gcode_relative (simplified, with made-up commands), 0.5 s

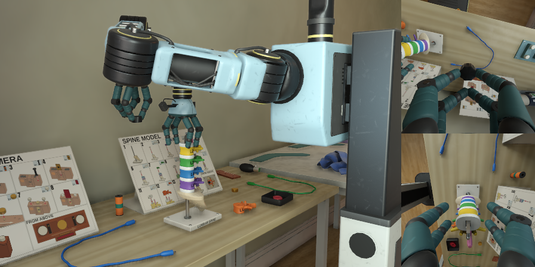R 448 98 267, 0 3 -100, 100 2 0, 65, tips 19 -41 131, 19 41 131, -19 40 131, -19 -40 131. L 438 297 368, 8 2 -100, -19 98 0, 21, tips 19 18 130, 19 -19 130, -19 -5 126, -19 5 126. Base. Camera -386 934 466, 66 -73 -15, -74 -67 -1

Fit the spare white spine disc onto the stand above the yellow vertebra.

T1 G91 G1 X0.4 Y-0.5 Z48.8 A0.0 B0.0 C0.0 S40.6
T1 M100 (thumb) 0.0 8.7 -0.4
T1 M100 (index) 0.0 -13.1 -1.0
T1 M100 (middle) 0.0 -12.5 -0.9
T1 M100 (ring) 0.0 12.6 -0.9
T2 G91 G1 X0.0 Y0.0 Z0.0 A0.0 B0.0 C0.0 S6.1
